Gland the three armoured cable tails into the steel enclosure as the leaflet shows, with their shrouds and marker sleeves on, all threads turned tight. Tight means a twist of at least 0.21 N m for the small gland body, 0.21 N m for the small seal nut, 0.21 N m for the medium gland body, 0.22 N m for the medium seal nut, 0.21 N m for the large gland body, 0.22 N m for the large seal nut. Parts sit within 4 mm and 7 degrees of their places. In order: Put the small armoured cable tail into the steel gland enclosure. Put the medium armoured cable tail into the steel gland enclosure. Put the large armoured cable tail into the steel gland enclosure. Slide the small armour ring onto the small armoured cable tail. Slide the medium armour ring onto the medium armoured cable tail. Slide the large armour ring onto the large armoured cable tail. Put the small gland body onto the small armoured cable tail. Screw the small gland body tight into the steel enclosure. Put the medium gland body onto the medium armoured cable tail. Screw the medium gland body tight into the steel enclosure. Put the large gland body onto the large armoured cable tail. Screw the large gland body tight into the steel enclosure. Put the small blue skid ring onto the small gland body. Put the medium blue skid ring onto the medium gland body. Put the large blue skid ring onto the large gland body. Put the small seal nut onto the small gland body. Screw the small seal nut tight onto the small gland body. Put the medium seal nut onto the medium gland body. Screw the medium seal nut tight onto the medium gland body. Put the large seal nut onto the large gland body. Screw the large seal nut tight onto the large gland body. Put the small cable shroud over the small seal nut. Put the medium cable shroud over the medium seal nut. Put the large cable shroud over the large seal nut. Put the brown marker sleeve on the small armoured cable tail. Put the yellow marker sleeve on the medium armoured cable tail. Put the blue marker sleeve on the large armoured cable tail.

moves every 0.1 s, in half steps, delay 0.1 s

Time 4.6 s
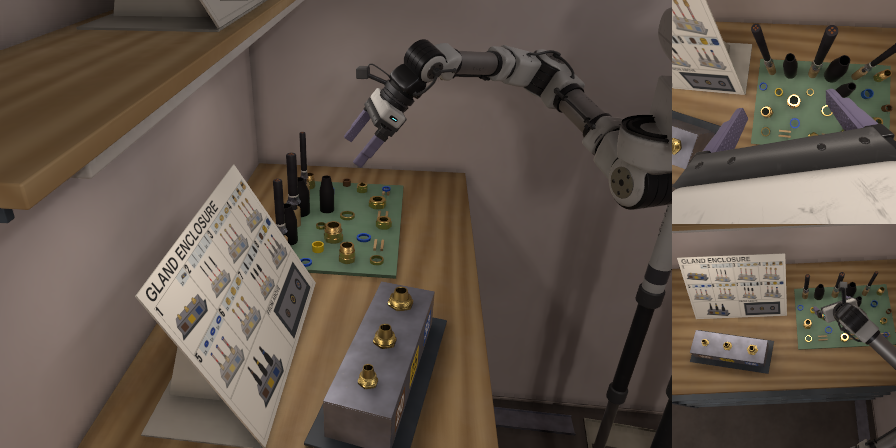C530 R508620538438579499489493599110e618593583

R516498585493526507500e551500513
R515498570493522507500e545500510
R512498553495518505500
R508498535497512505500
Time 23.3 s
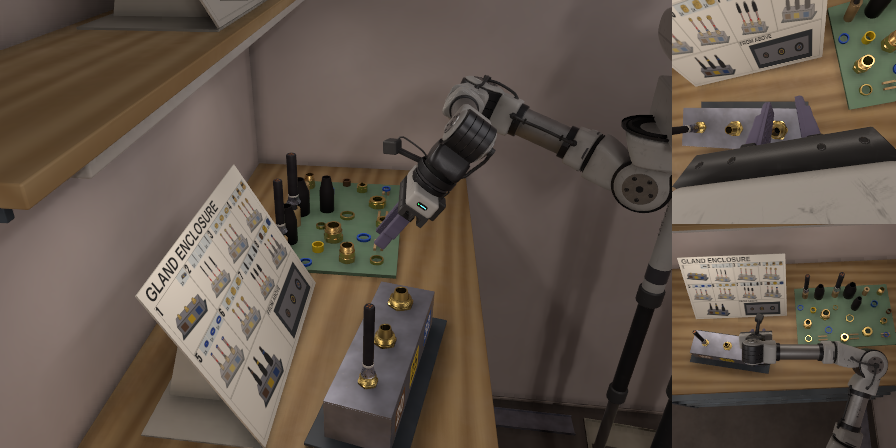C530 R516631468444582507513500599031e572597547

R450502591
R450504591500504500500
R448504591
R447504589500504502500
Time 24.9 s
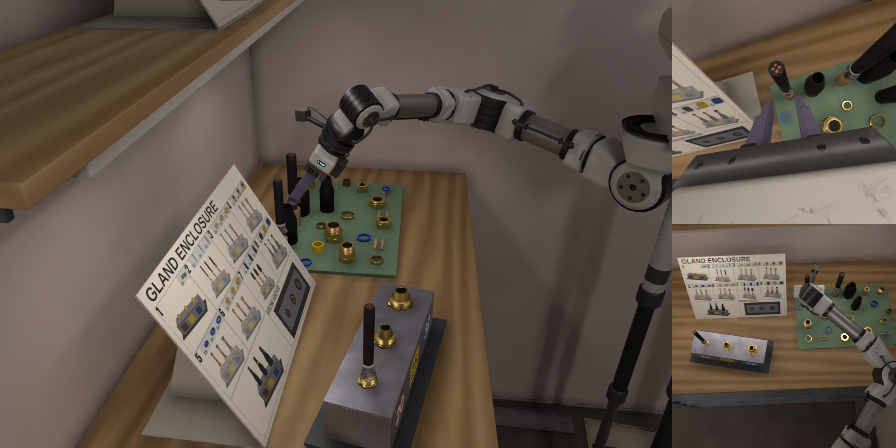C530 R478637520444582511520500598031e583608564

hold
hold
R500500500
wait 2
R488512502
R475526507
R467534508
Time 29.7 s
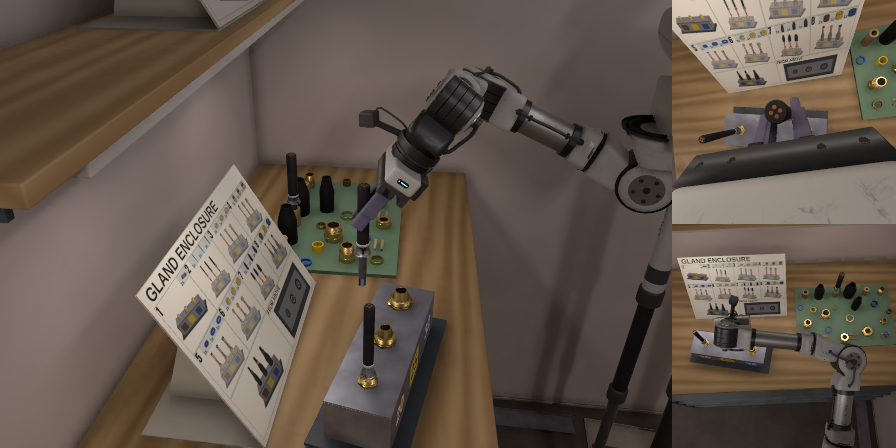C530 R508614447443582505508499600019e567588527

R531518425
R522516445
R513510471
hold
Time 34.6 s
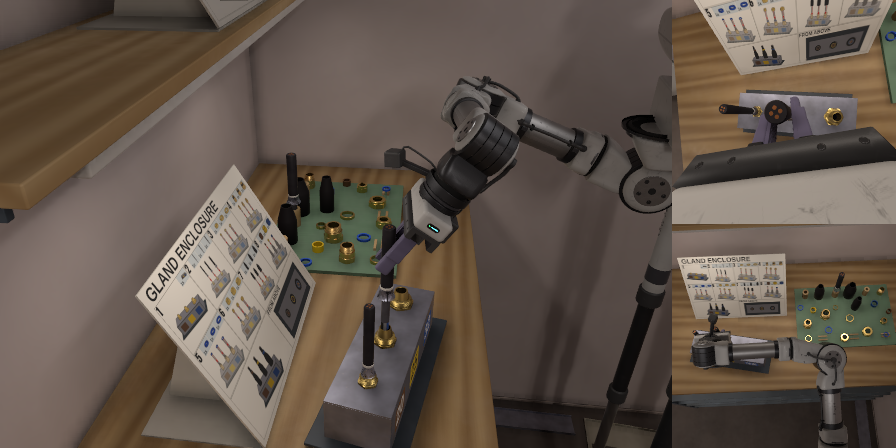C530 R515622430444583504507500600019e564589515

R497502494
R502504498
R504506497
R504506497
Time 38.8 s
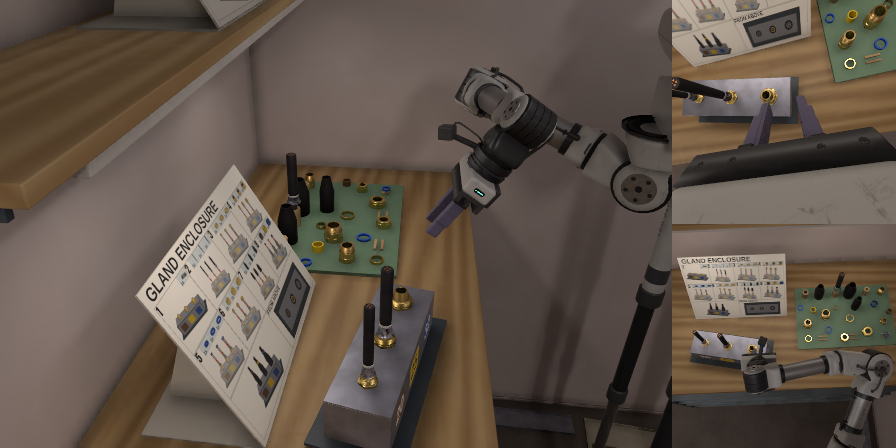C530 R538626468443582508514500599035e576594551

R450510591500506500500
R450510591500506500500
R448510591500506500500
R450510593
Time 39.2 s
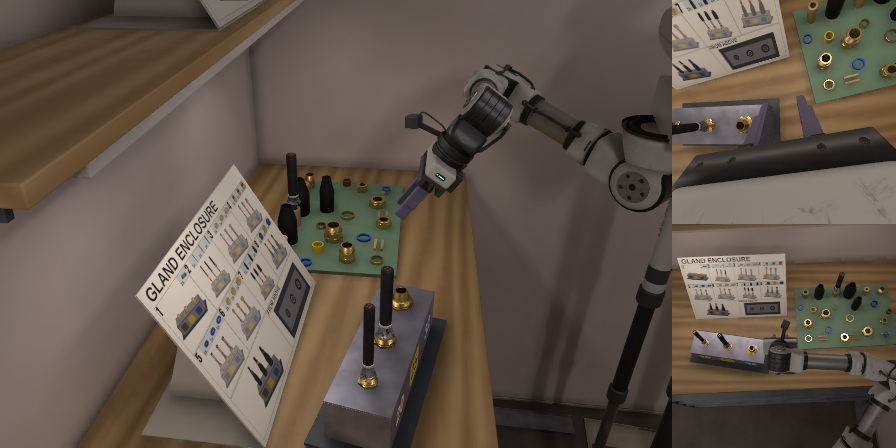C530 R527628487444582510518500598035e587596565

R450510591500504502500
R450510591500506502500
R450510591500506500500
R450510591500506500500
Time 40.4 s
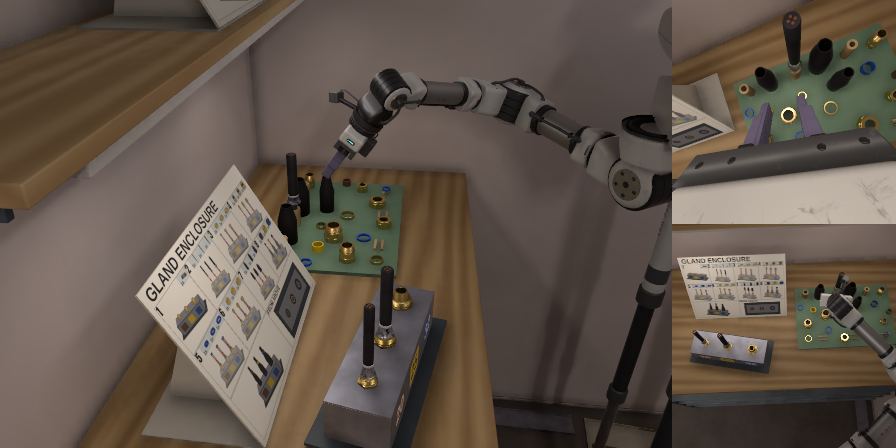C530 R493635546445582517529500596035e600609579

R451508533500504500500
R470504514
hold
R498498498
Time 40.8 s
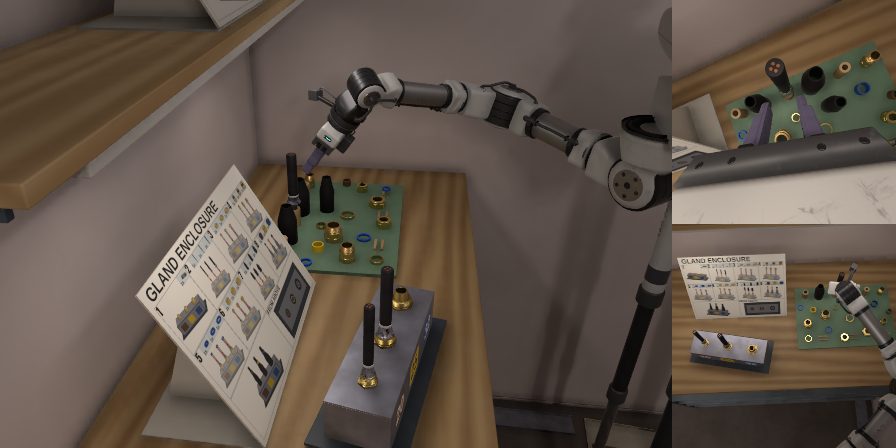C530 R483637554446582517531500595035e596610576

hold
hold
hold
hold
R488512502
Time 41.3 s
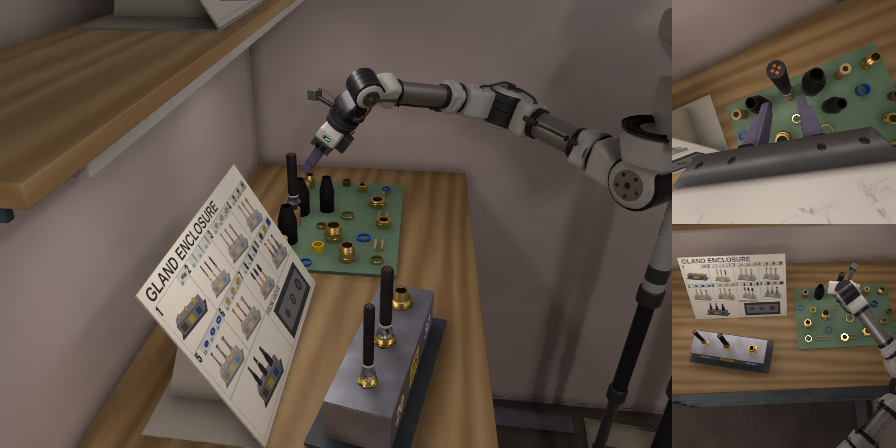C530 R483636554446582517531500595035e595610575

R477526506
R467534510
R466534512
R465530510
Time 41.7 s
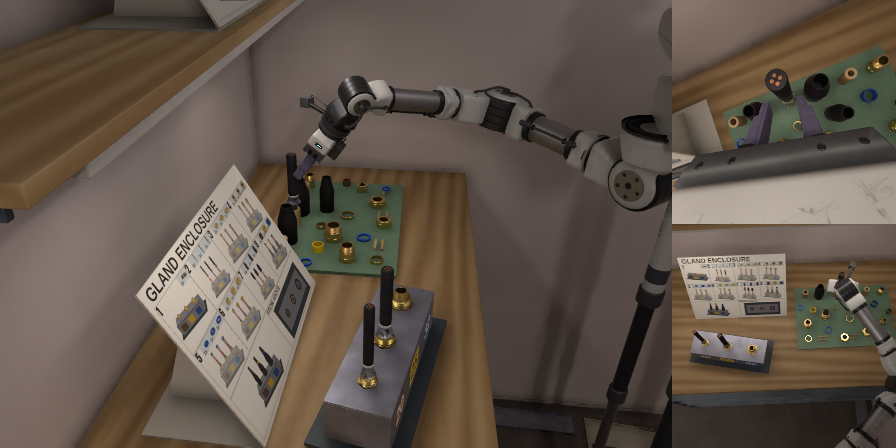C530 R477642556446582517531500595035e593612574

R469524510
R477514508
R485506507
R492502503
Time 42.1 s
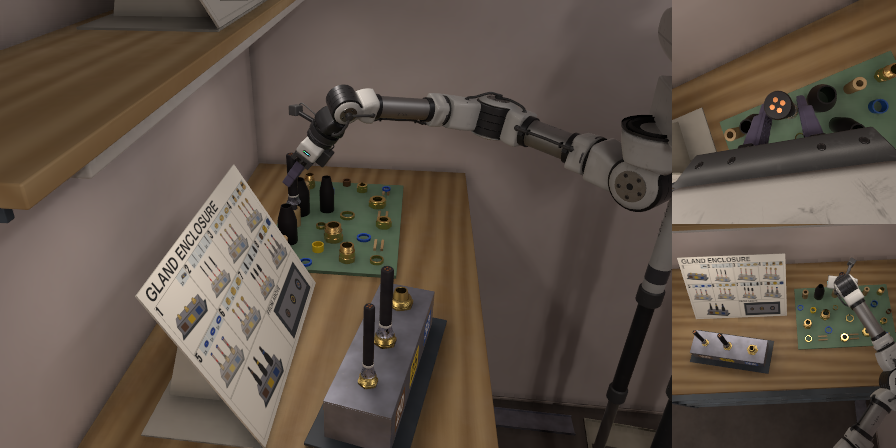C530 R471646558446582517531501595035e588615571

hold
hold
R500500500500500500465
hold
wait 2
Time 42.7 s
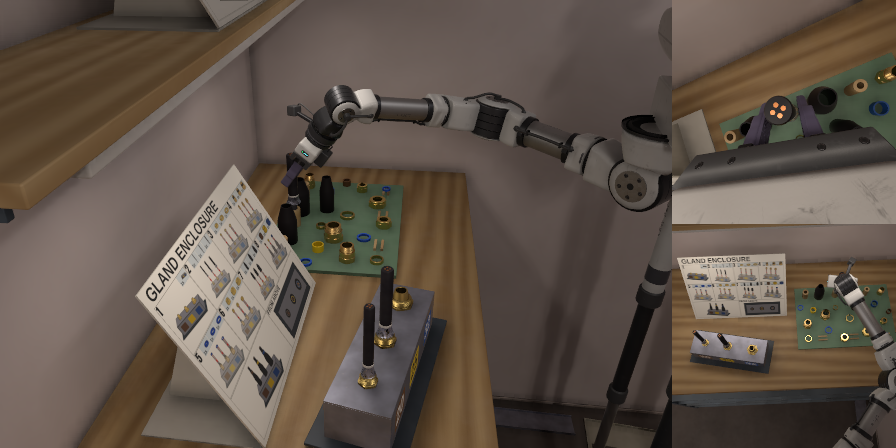C530 R471646558446582517531500595034e588615570

hold
hold
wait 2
R500478498
R500454498
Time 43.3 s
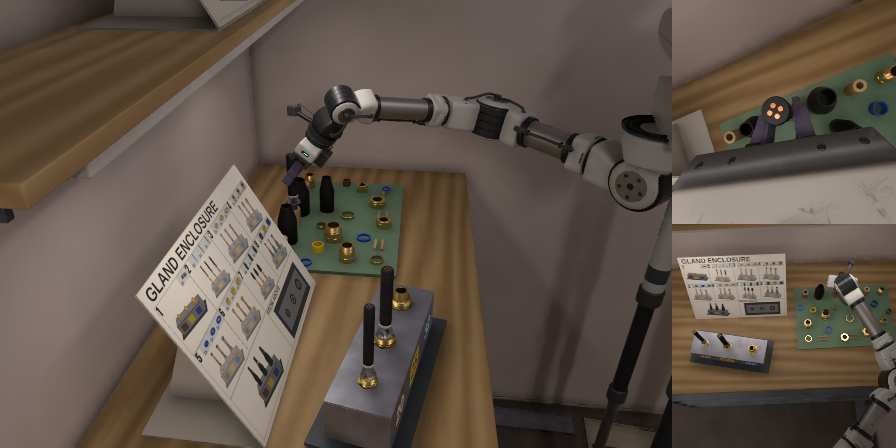C530 R471646558446582518531500595023e588615570

R500436498
R501432496
R511432484
R523432469
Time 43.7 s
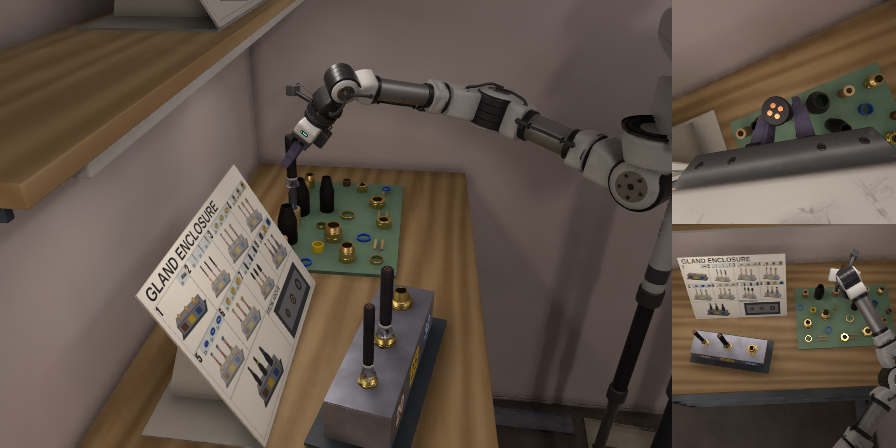C530 R471633557446582517531500595023e587609568

R534434453500498502500
R541438437500496500500
R545450425500496500500e508476501
R543462415500496500500
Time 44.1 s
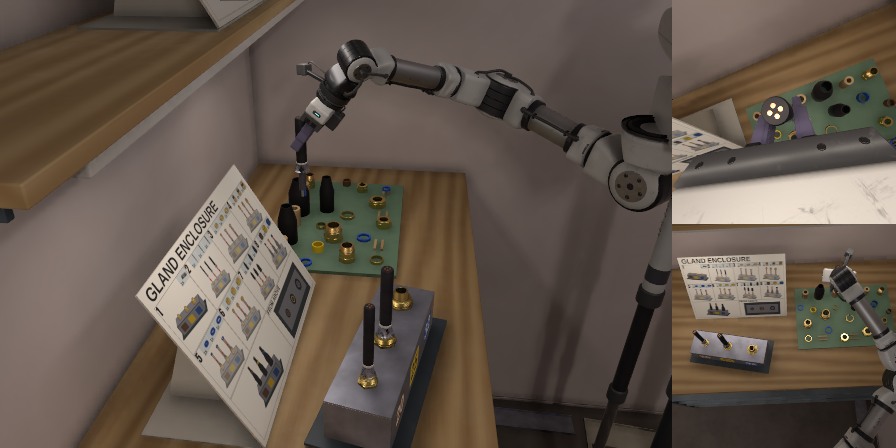C530 R479620546445582517529500596023e589601569

R542478409500494500500
R541488405500492498500
R541492405500492498500
R539494403500494500500
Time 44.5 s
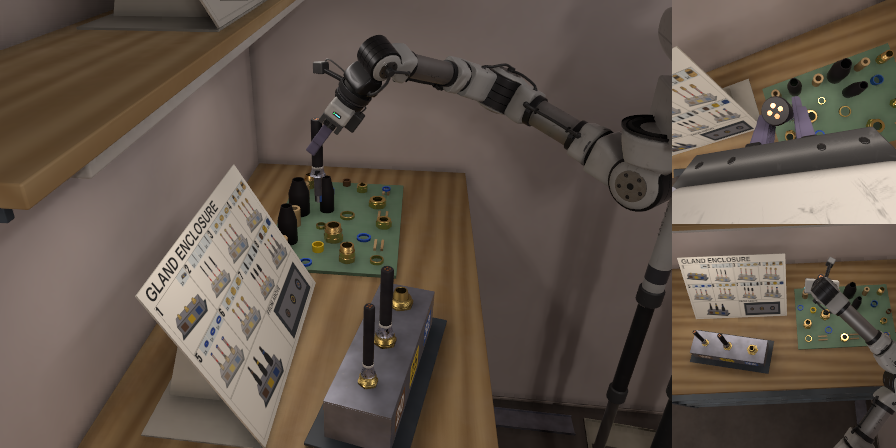C530 R488615526444582514525500597023e590598568

R539496403500494500500
R539496403500494500500
R539496403500492500500
R539496403500492498500
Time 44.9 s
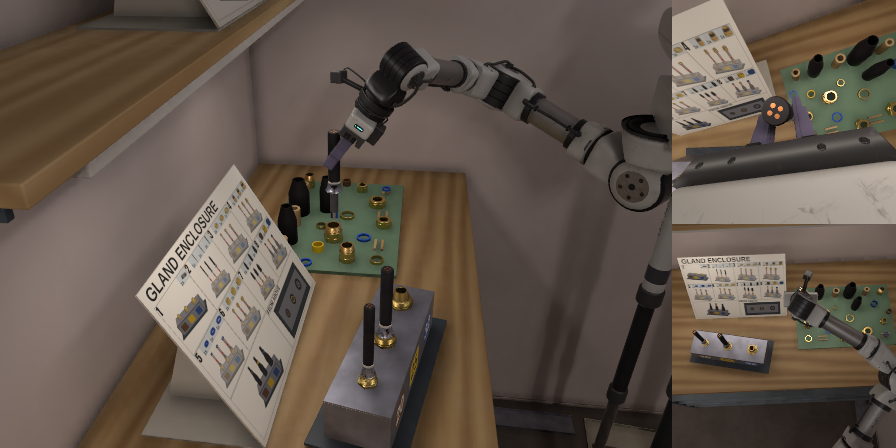C530 R497614506443582512520500598023e587594564

R540494405500494498500
R541494403500494500500
R541496403500494500500
R539496403500492500500e469490455
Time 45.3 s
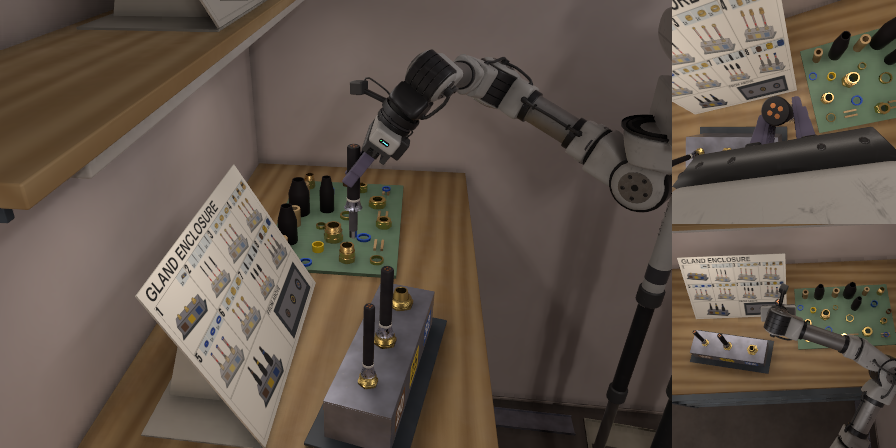C530 R506614485443582509515499599023e582590556

R540494405500492500500
R540496405498494500500
R546504410498494500500
R552516419500494500500
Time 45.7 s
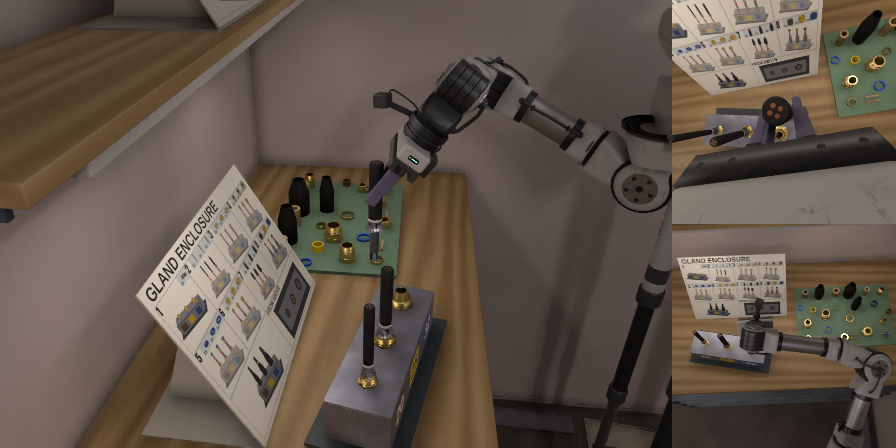C530 R514613465443582506511500599023e576587546

R548526442500494500500
R539528466
R522518488
hold
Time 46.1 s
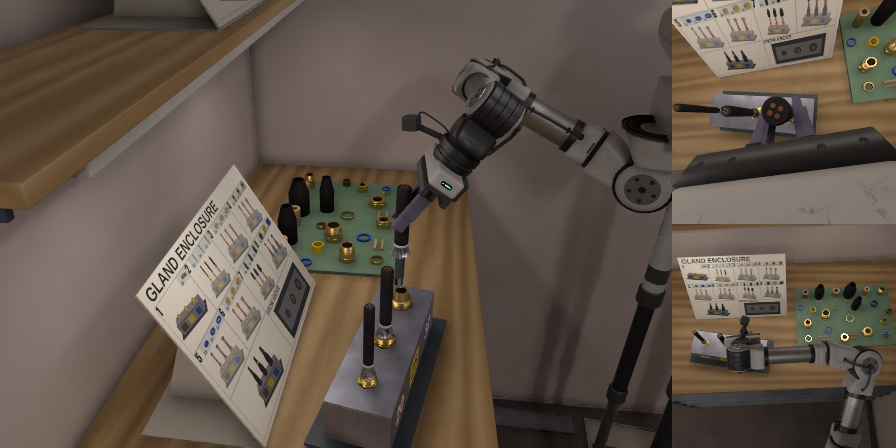C530 R524618454442582504507500600023e572586539

R502500500
hold
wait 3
R500504500
R500508500
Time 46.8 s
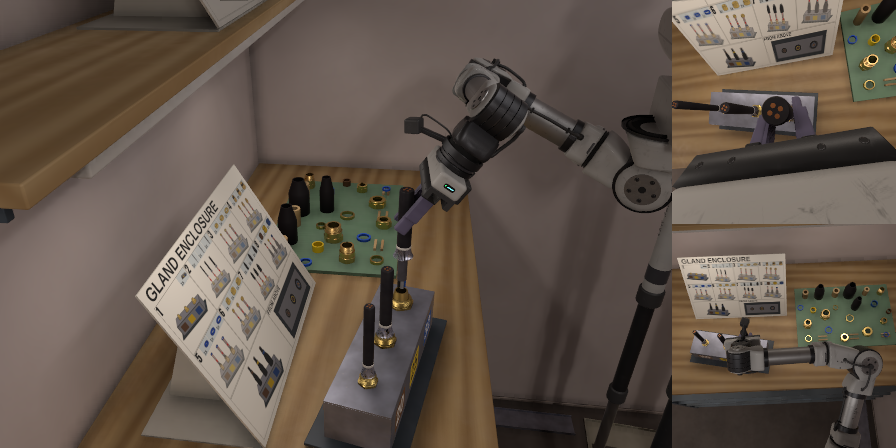C530 R524619454443582504507500600023e572586539

R500512500
R500512502
R500512502
R502510500
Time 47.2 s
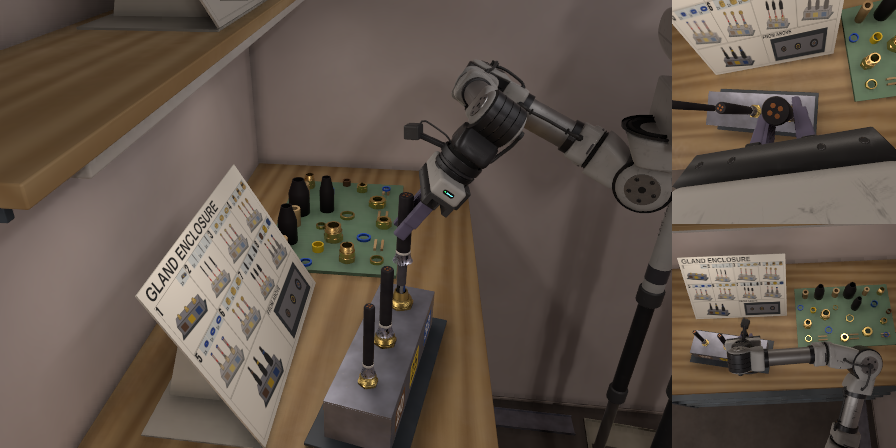C530 R524621454443582504507500600023e572587539

R500512500502500498500
hold
hold
R500512500
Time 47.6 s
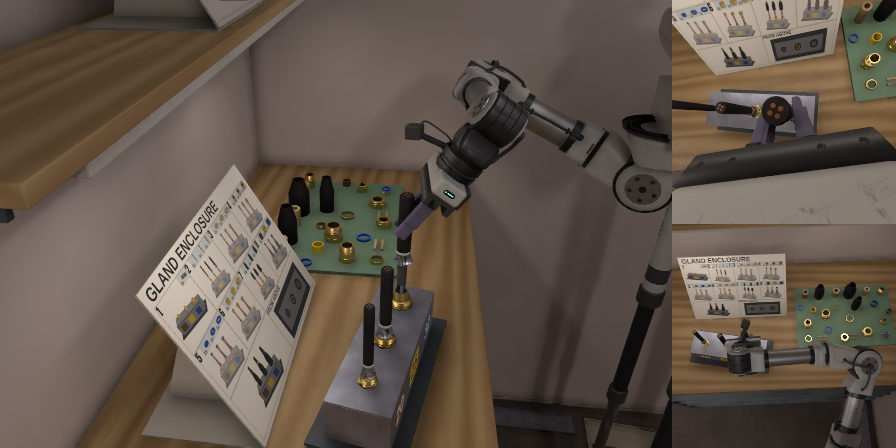C530 R524621454442581504507500600023e572587539

R500510500
R498508500
R496504501
R496504499
R499504496
R501504496
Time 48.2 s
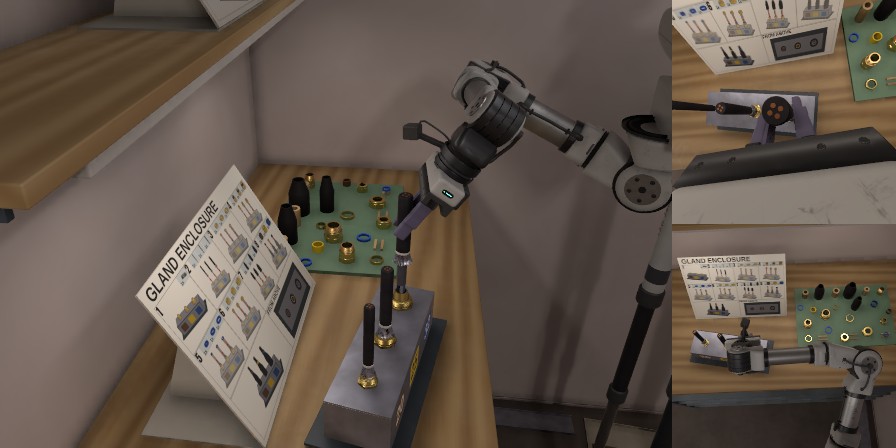C530 R524621454443582504507500600023e572587539

R504504497
R506504499
hold
R504504501
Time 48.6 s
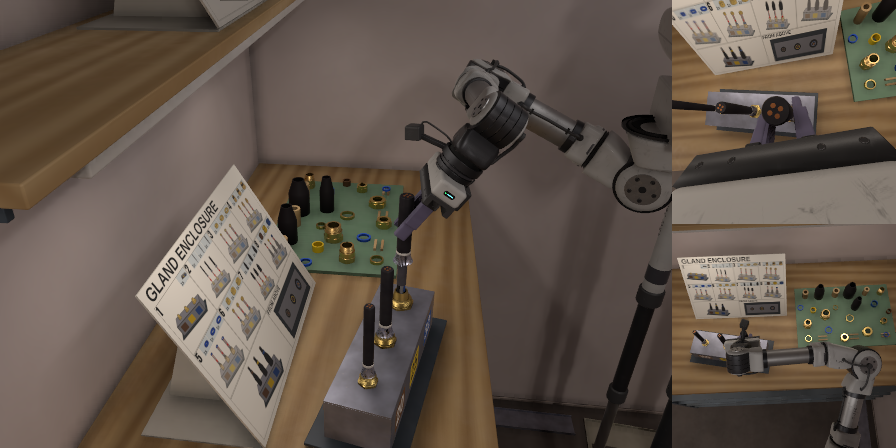C530 R525621454442581505508499600023e572587539

R503500504
R501500504
R499500504
R496500503
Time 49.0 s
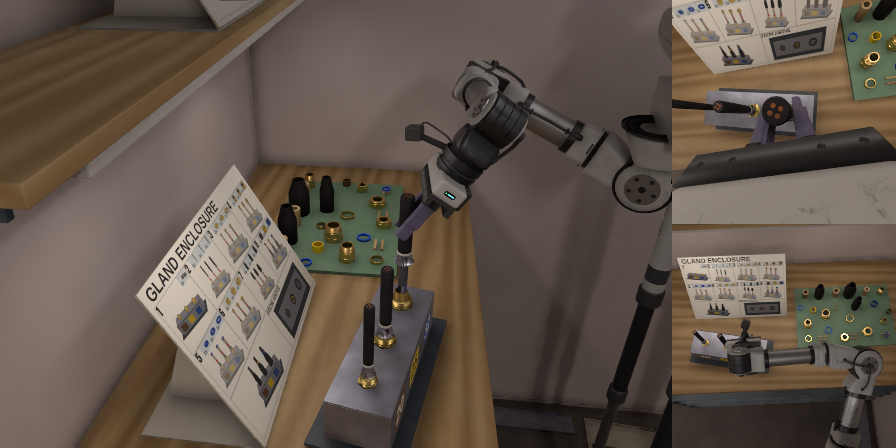C530 R525622455443582505507500600023e572587540

R494498501
R493498497
R495498495
R499498494
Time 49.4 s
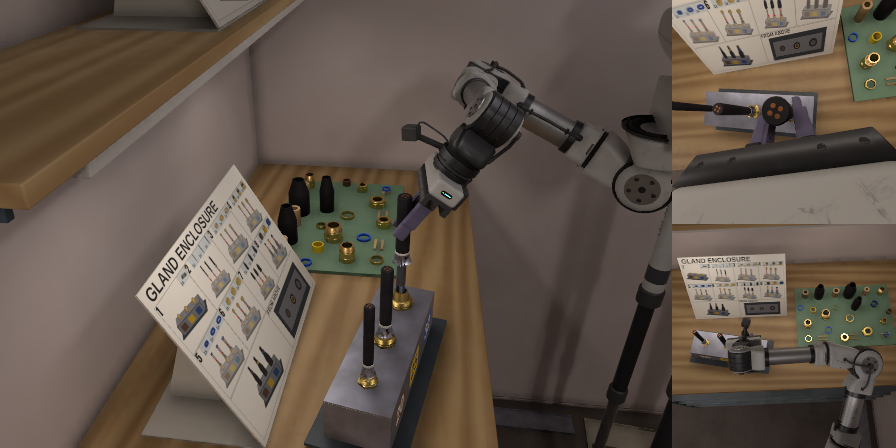C530 R524622455444582504507500600023e572588539

R501498492
R503500493
R505500495
R508500497
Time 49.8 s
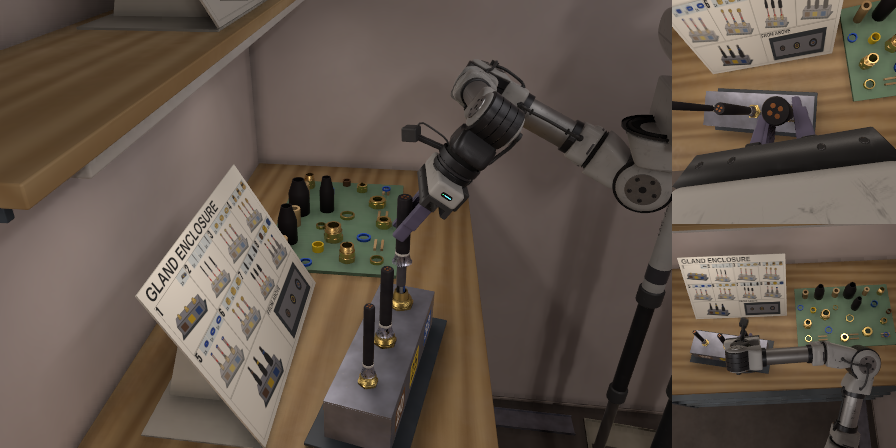C530 R524622454444582506507498600023e571587538

R508500499
R507500503
R505502505
R501502506
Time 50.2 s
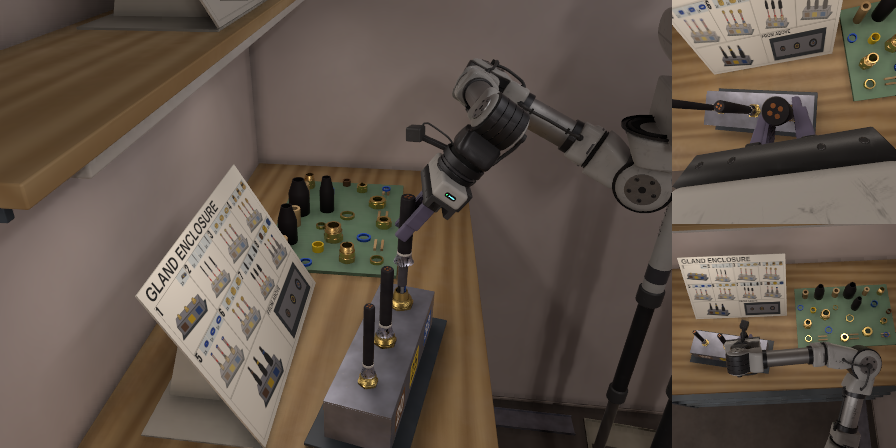C530 R525622454443582505507499600023e572587539

R497500507
R493500505
R492500501
R493500497
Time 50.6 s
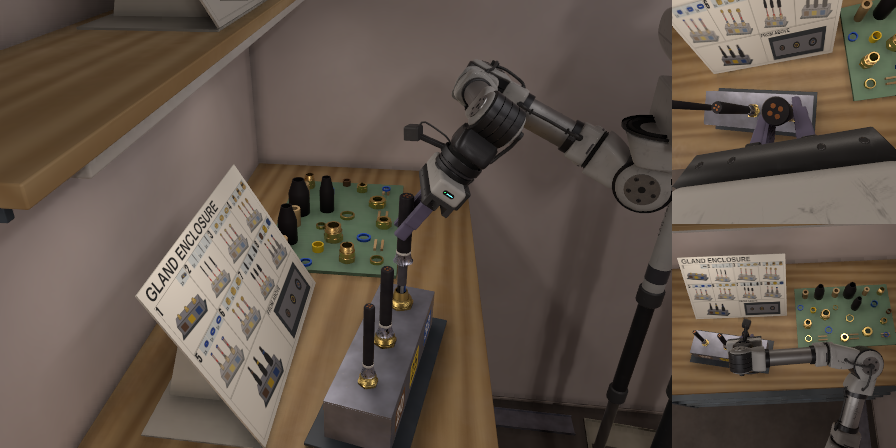C530 R524622455443582504507500600023e572588540

R495498495
R497500494
R501502496
R504504497
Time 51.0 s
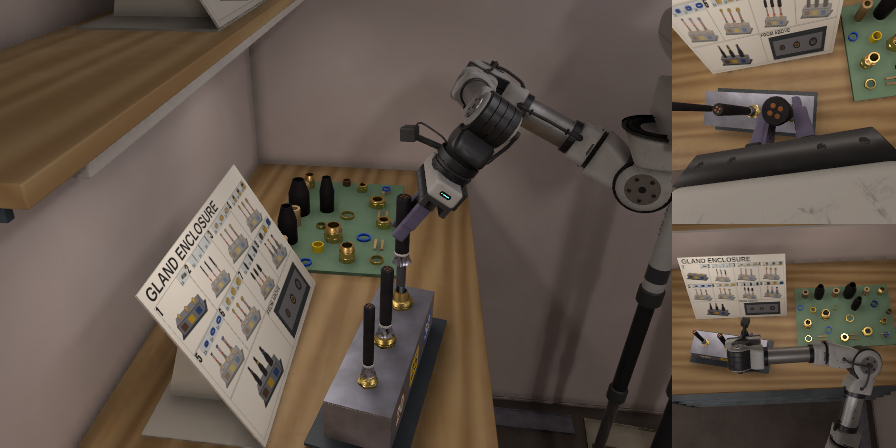C530 R524622455444583505507499600023e572587539

R504506499
hold
hold
hold
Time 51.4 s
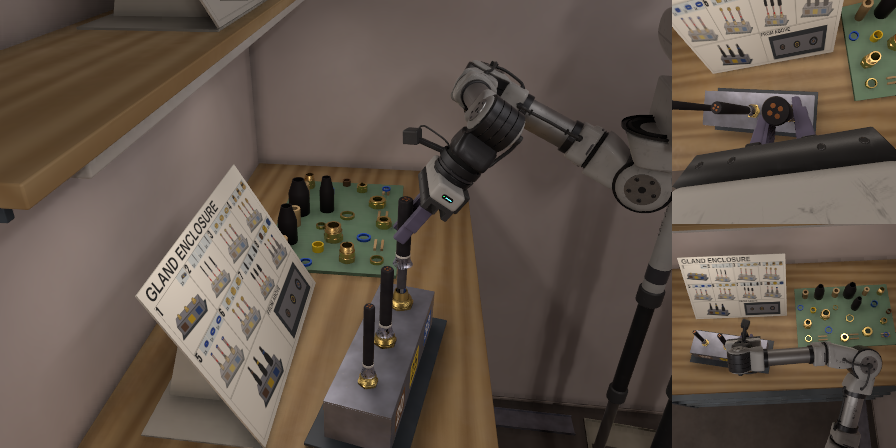C530 R524623454443582505507499600023e572588539

R500518500
R500538500
R500554500
R500556500e491530506
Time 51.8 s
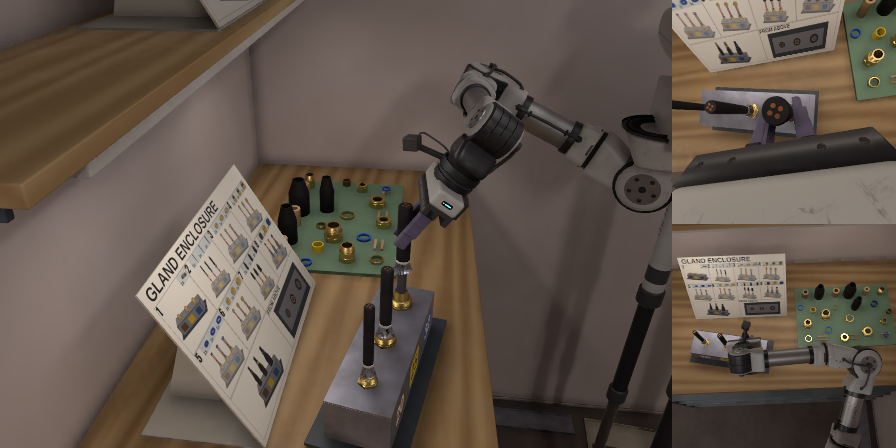C530 R524627454443582505507499600023e571589540

R500548500e491530504
R498536498e494518503
R500524498e496512503
R500516498e498508502
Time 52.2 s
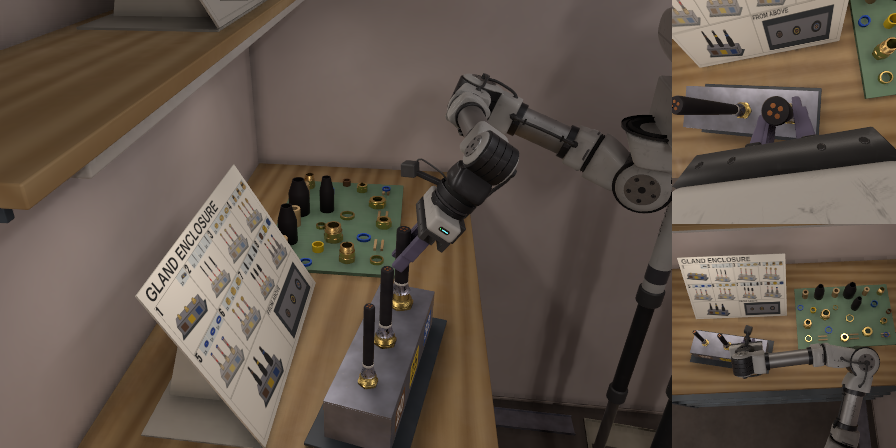C530 R524637455443582505507499600023e570595540

hold
hold
hold
R500502498498500500512
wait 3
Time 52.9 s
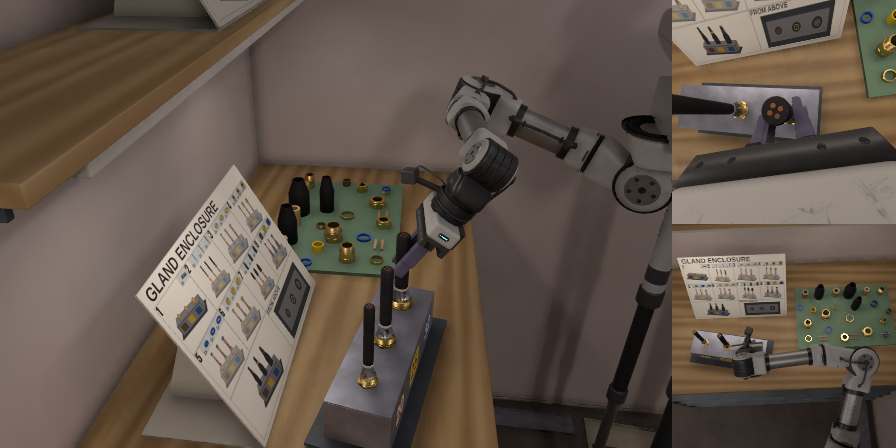C530 R524640455443582505507499600023e569596541

hold
hold
hold
hold
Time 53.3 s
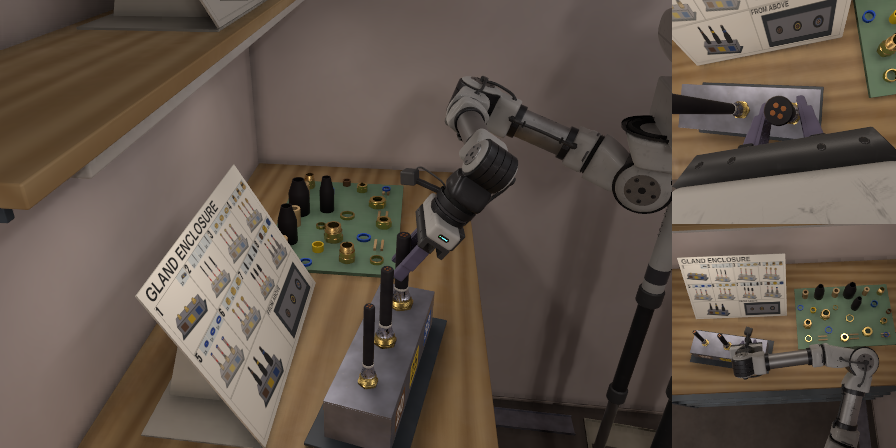C530 R524640454443582504507500600035e569596541

hold
R522488500
R546472498
R565452500
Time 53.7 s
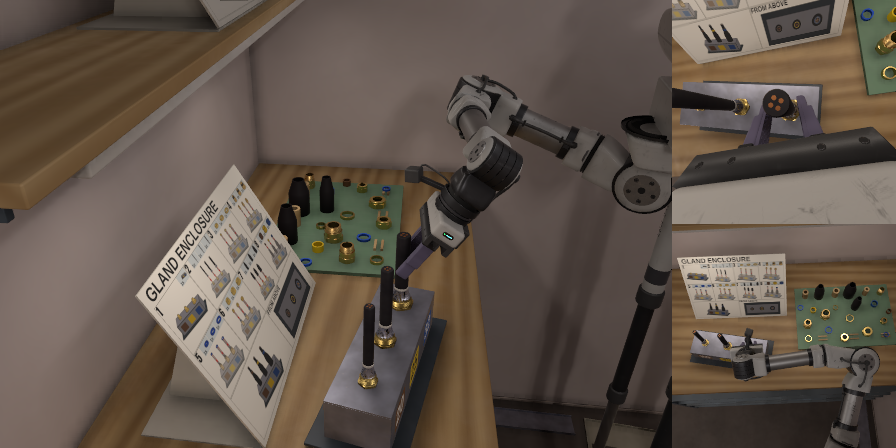C530 R527638454443582504507500600035e570595541

R572438507500500500503
R571432520
R563432535502502500500
R543440559502504500500
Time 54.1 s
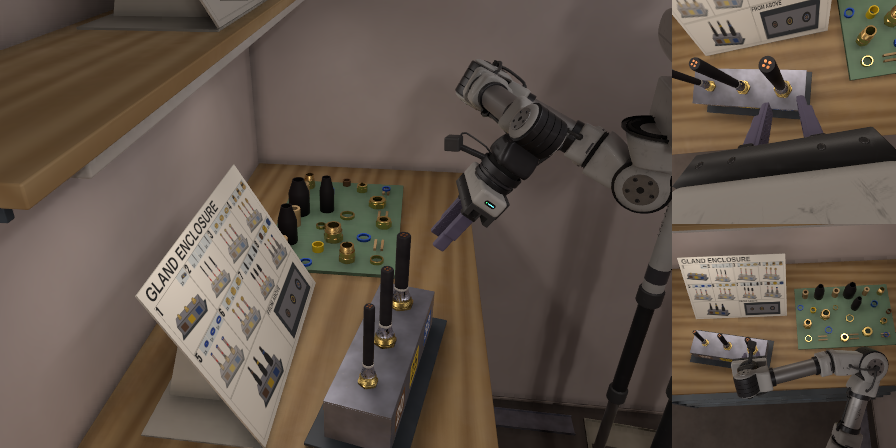C530 R542625457443582504507500600035e574588543

R519454580500504500503e543506565
R489476594500504498500e544528575
R467494598500506498500e544538573
R452504594
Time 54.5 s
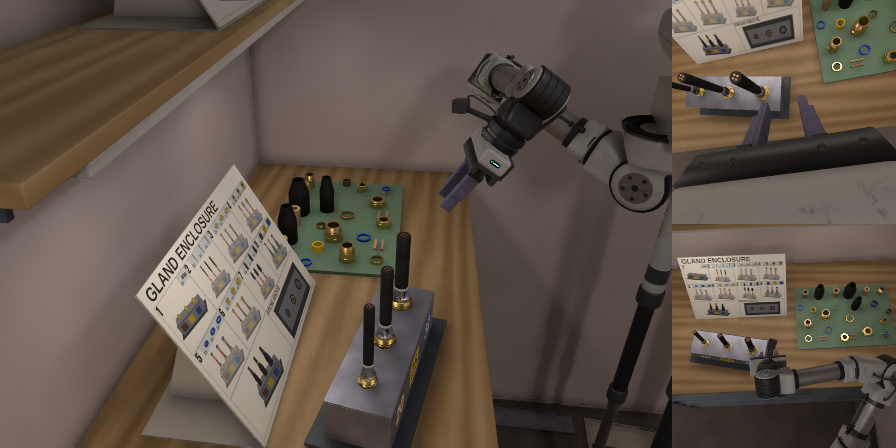C530 R544617475443582506510500599038e583588556

R448510591502504500500
R445514589502506500500
R445516587
R445514587500504500500
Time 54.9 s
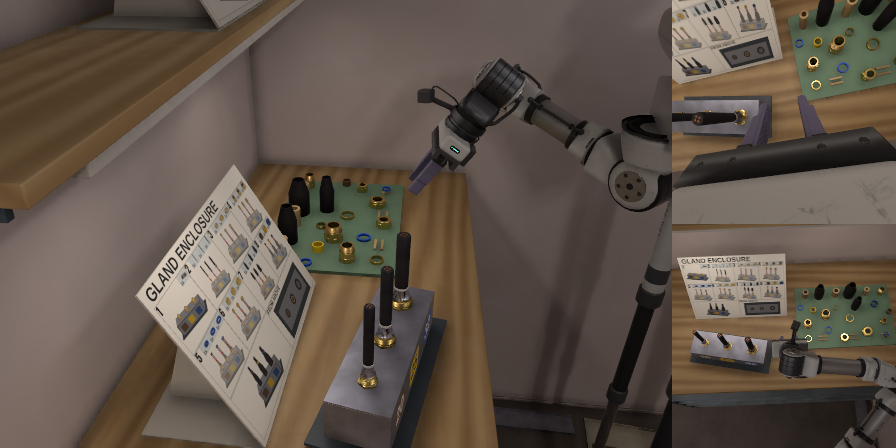C530 R533619494444582508514500599038e592597569

R445514589500506502500
R445514587
R445516587500504500500
R445516587500506500500
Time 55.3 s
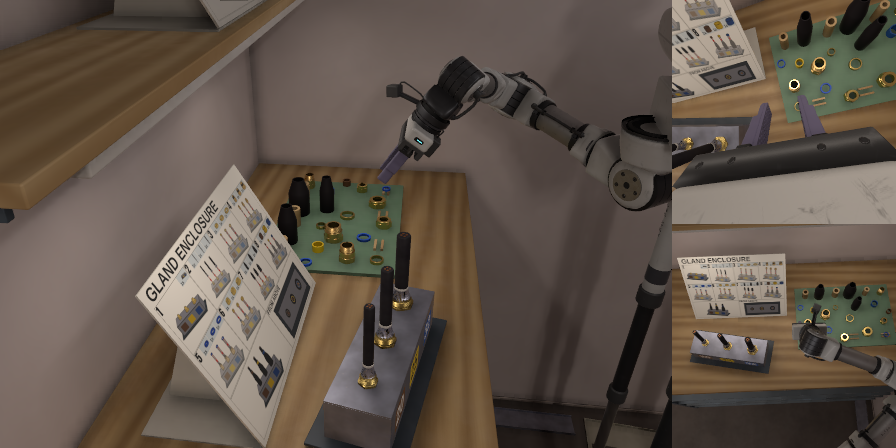C530 R521622512444582510517500599038e599604577

R445518585500506502500
R445524585500506502500e512528512
R446532583500508500500e503534508
R447542579500512500500e501528504
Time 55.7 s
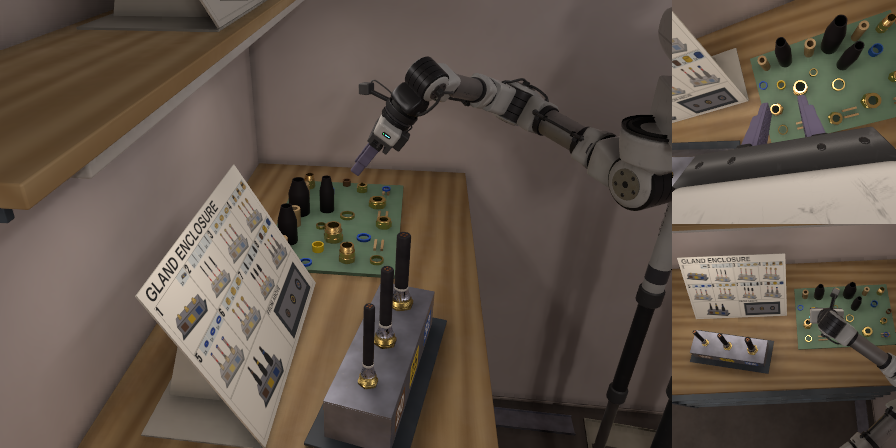C530 R508627531444582512521500598038e603609580

R448550573500514502500e498528502
R451562566500518502500
R454572557500520502500
R460582548502522500500
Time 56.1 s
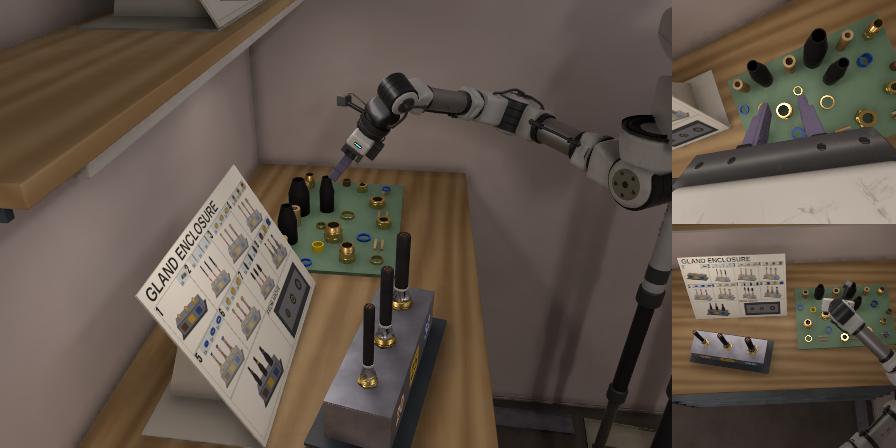C530 R497639546446582518532501595038e602616581

R464588539500524500500
R470594526500524502500
R475596517500524502500
R481582510500522502500
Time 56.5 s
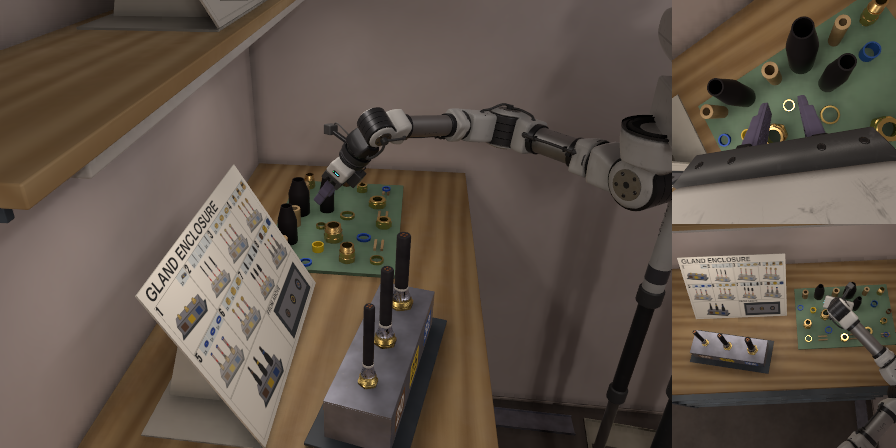C530 R490658554450582527548501588038e598624579

R489560504500516500500
R496532501500508500500
hold
hold
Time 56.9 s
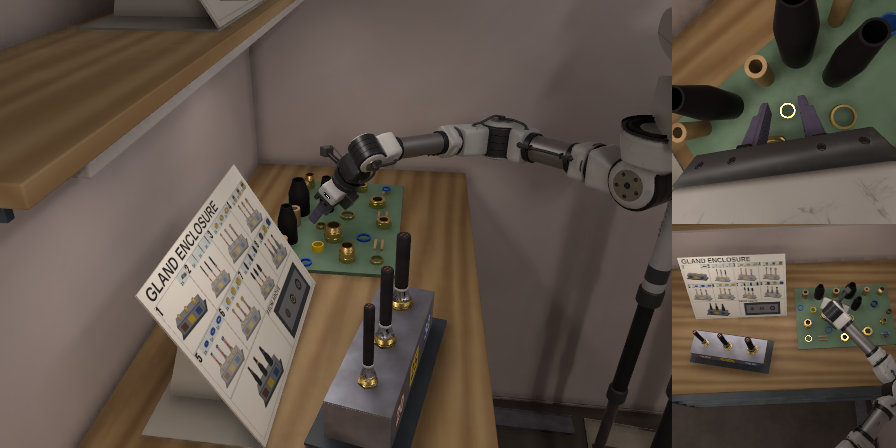C530 R488669555453582532556501583038e595630576

hold
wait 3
R500516500
R500530500
R500530502
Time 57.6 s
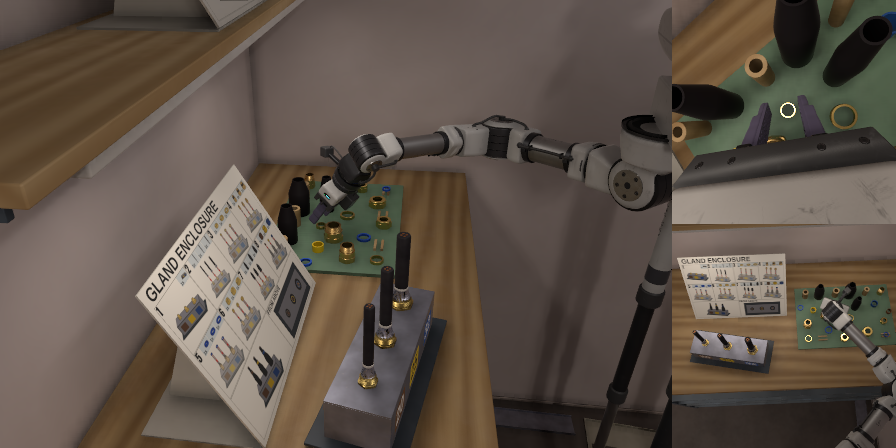C530 R488670555452582531556501583038e595630576

R500518502
R500508500
hold
hold
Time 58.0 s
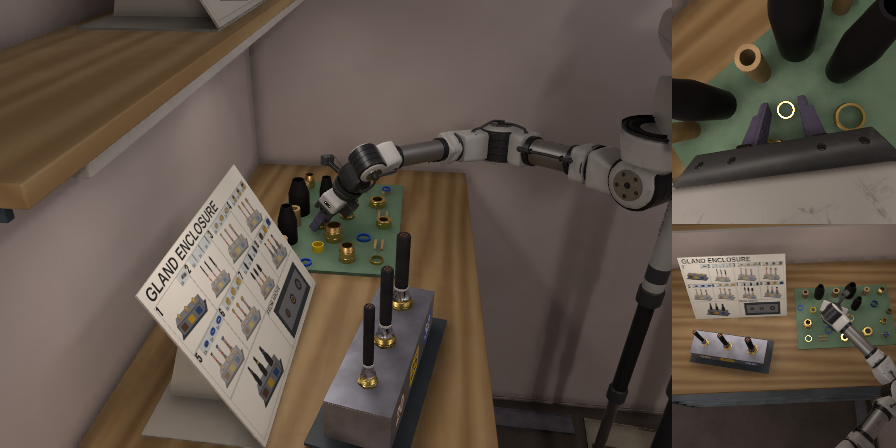C530 R488674555453582532556501583038e596633576

R500500500500502500462
hold
hold
hold
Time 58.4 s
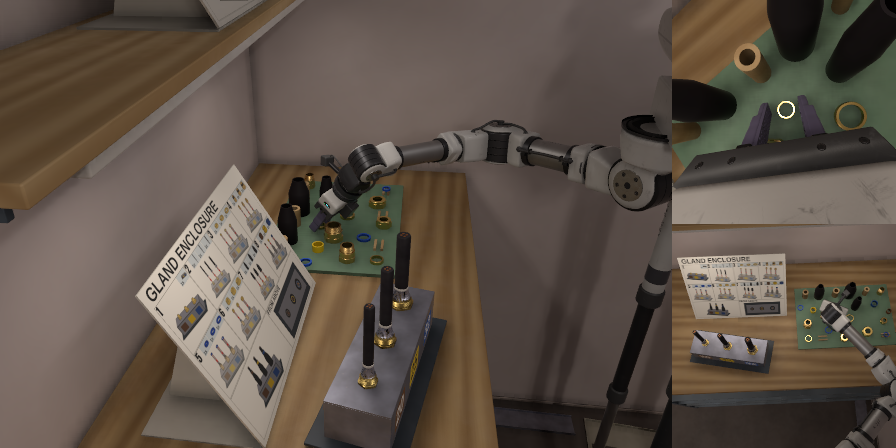C530 R488674555453582532557501582038e595633576

hold
hold
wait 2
R493478485
R486454466
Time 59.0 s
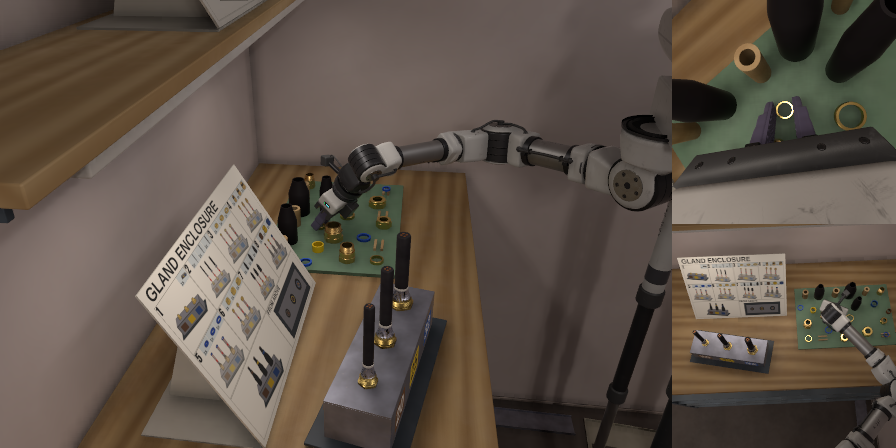C530 R488674555453582532557501582024e595633576

R484434446502498500500
R488428433502496500500
R492430422500494500500
R496438413500492500500
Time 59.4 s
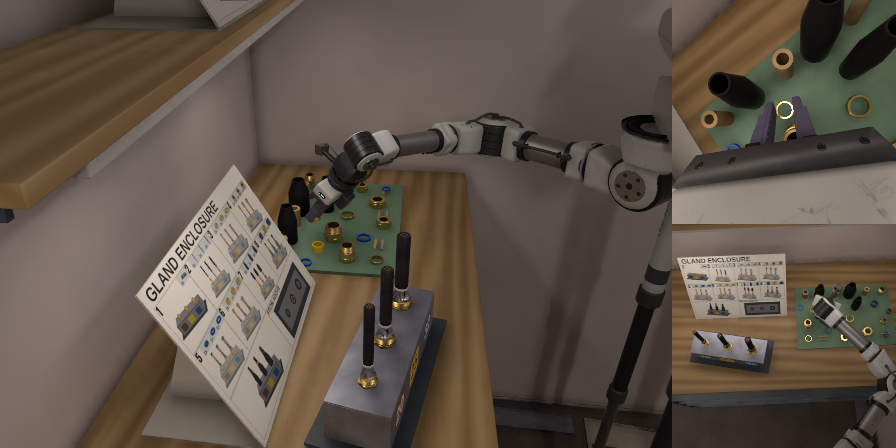C530 R485662545452582532556500583024e589626572

R503446406500490500500
R511454402500490500500
R516460401500488500500
R518462399500488500500
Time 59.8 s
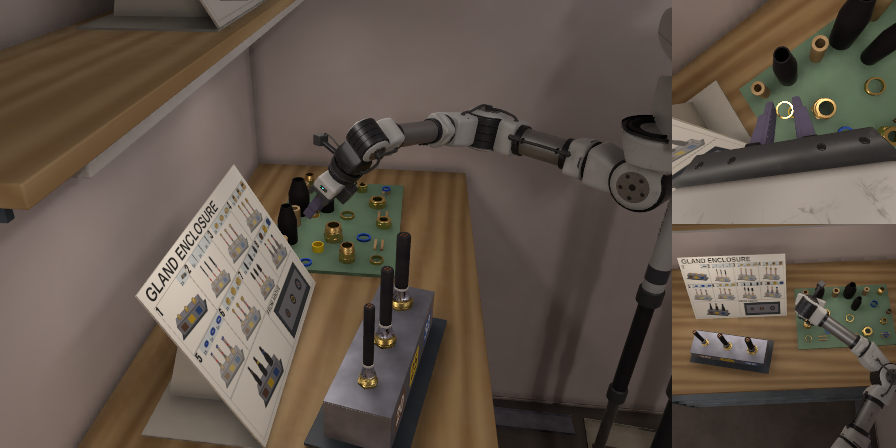C530 R486650525450582529550500587024e582619565

R518464399500488500500
R518464397500486498500
R516464399500486498500
R518466399498488500500
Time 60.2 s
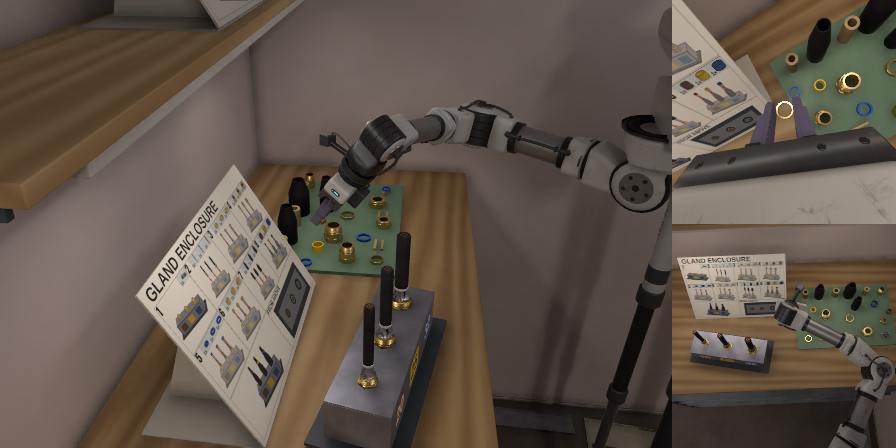C530 R490642503448582524541500591024e575614557

R518464399498488500500
R518464399500488500500
R518464399500486500500
R518464399500486500500
